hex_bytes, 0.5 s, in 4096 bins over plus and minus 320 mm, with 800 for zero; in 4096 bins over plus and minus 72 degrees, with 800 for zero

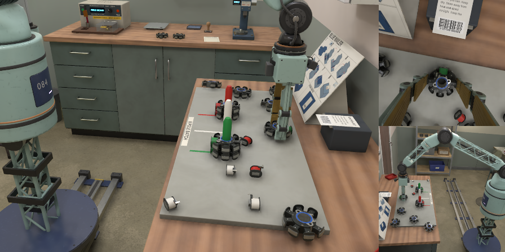R 290 487 937, 0 100 0, -7 0 -100, 86. Base. Camera 1384, 1 46 89, 100 -1 0

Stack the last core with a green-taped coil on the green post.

73D8985B58037FEBAD910800800800
